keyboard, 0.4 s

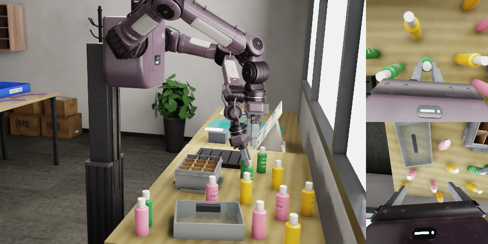R 226 330 1225, 0 100 0, 5 0 100, 110. L 271 511 1520, 32 94 -13, -37 0 -93, 23. Base. Camera 624, 0 23 97, 100 -2 0

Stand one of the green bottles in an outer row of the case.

L> a1 r21 e1 x5
